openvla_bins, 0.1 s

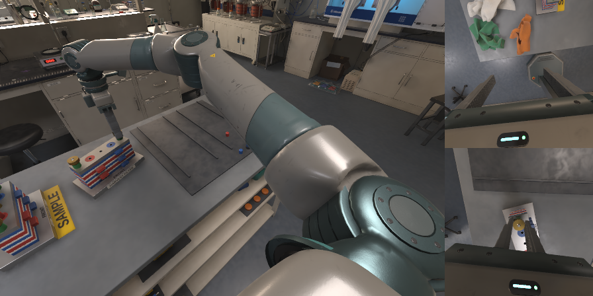R -378 -57 700, -1 74 68, 60 54 -58, 29. L -501 208 52, 1 74 68, 73 -47 50, 128. Base. Head -43 42. Camera 570, 0 -74 -68

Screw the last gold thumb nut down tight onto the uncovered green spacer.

128 128 128 128 158 155 30 128 128 128 128 128 128 255 128 128 128 128 128
